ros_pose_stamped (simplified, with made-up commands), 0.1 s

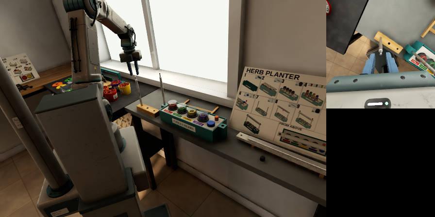R 495 -212 248, 0 0 -100, -39 -92 0, 26. Base. Camera -617 -125 624, 85 -17 -50, -27 -95 -14
pose: {position: {x: 0.4950, y: -0.2115, z: 0.2485}, orientation: {x: -0.980, y: 0.198, z: -0.001, w: 0.001}}
gripper: {position: 0.0261}
base: {forward: 0.0000, left: 0.0000, turn_left: 0.000}

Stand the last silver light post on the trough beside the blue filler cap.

pose: {position: {x: 0.4960, y: -0.2119, z: 0.2294}, orientation: {x: -0.980, y: 0.198, z: -0.001, w: 0.001}}
